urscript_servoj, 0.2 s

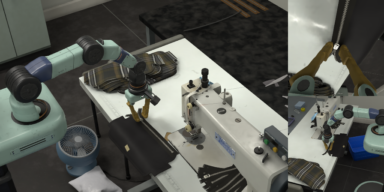R joints -5 77 60 0 43 94, 437 31 30, -1 0 -100, -100 -1 1, 17. Torso joints 761. Camera -122 -1134 1184, 34 69 -64, 87 -49 -6
servoj([-0.0851, 1.3416, 1.0495, -0.0052, 0.7567, 1.6470])
rq_move(212)
set_torso([0.761])

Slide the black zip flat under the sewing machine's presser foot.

servoj([-0.0860, 1.3845, 1.0177, -0.0058, 0.7416, 1.6484])
